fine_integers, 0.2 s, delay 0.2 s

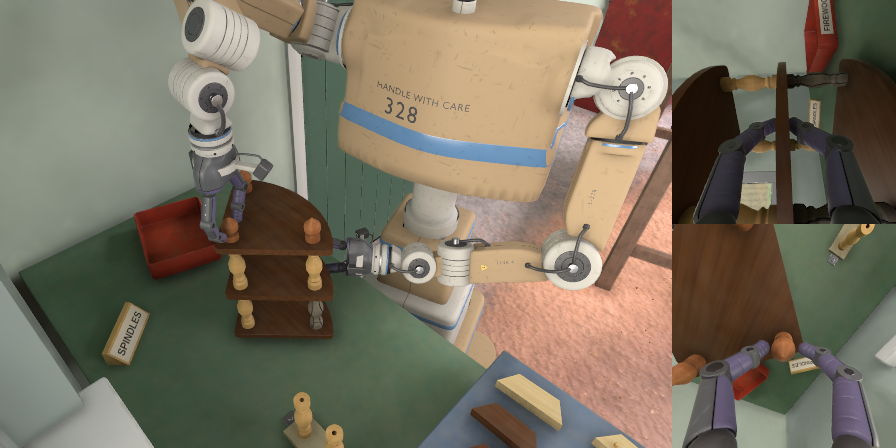R 430 -224 289, 0 0 -100, 99 14 0, 33, tips 0 -25 146, 0 25 146. L 305 -179 137, 37 -93 1, 1 -1 -100, 6, tips 0 11 145, 0 -11 146. Base. Camera 869 202 802, -67 -35 -66, -46 89 0
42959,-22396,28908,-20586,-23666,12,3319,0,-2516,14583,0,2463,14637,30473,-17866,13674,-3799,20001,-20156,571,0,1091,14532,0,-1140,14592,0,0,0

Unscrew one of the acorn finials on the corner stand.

42935,-22441,28980,-21374,-22939,25,2875,0,-2116,14583,0,2063,14637,30480,-17879,13709,-3801,19995,-20161,0,0,-1086,13323,0,2054,12684,15,0,1
